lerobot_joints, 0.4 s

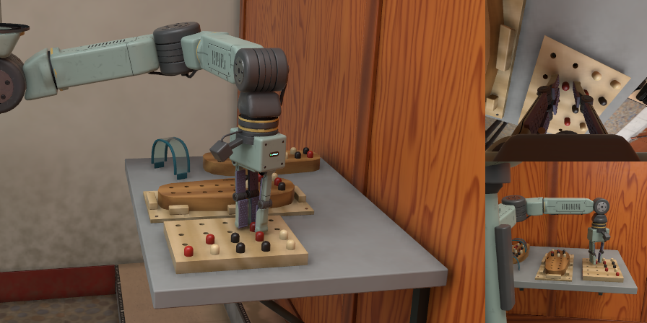R joints -4 101 90 83 79 91 73, 680 -358 41, 0 0 -100, 47 -88 0, 24. Torso joints 585. Camera 483 -1427 465, 15 95 -29, 99 -15 3
{"j1.pos": -4.0, "j2.pos": 101.1, "j3.pos": 90.0, "j4.pos": 83.3, "j5.pos": 78.9, "j6.pos": 91.3, "j7.pos": 72.7, "grip.pos": 20, "t1.pos": 584.9}

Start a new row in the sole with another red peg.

{"j1.pos": -4.0, "j2.pos": 101.1, "j3.pos": 90.0, "j4.pos": 83.3, "j5.pos": 78.9, "j6.pos": 91.3, "j7.pos": 72.7, "grip.pos": 0, "t1.pos": 584.9}
